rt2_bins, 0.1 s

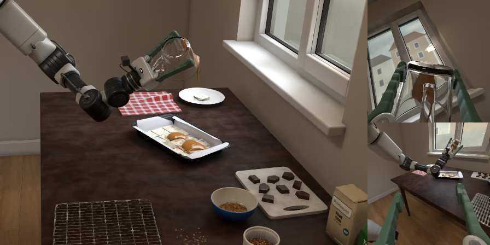R 422 -83 292, 7 98 -17, 99 -5 11, 124. L 728 537 367, 66 45 61, 75 -42 -51, 105. Camera 1495 -806 794, -44 80 -40, 86 51 6

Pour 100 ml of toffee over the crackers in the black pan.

0 128 128 128 128 128 128 0 130 126 130 143 129 139 58
